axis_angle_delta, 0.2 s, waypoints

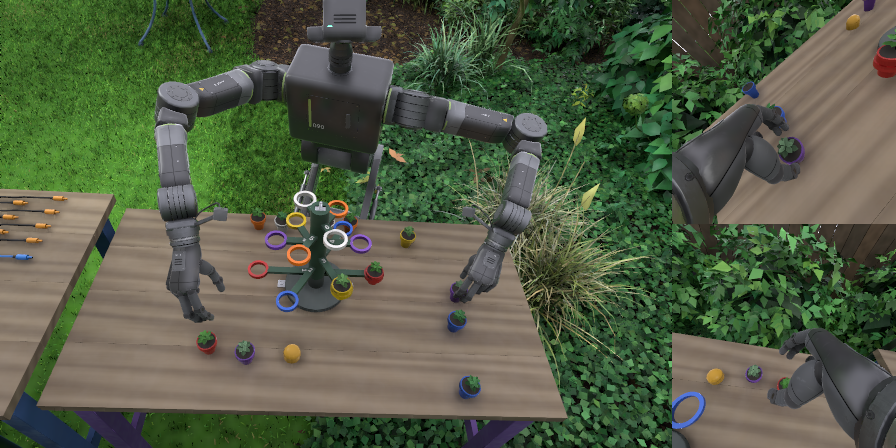R 735 -102 194, -1 42 -91, 100 1 0, 58, tips 15 10 124, 24 83 125, 6 84 125, -10 40 66, -21 39 59. L 440 457 67, -2 -20 -98, -99 10 0, 56, tips 15 -12 124, 24 -83 126, 7 -82 125, -10 -40 66, -21 -40 59. Base. Camera 1155 214 998, -66 -11 -74, -24 97 7

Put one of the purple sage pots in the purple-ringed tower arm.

right position: 0.0 0.0 0.0; gripper: 5.8; thumb: 0.0 0.0 0.0; index: 0.0 0.0 0.0; middle: 0.0 0.1 0.0; ring: 0.0 0.1 -0.1; little: 0.0 0.0 0.0
left position: 0.0 0.0 -1.5; rotation: 0.45 -0.86 -0.23 0.1; thumb: 0.0 0.1 0.0; index: 0.0 0.0 0.0; middle: 0.0 0.0 0.0; ring: 0.0 0.0 0.0; little: 0.0 0.0 0.0
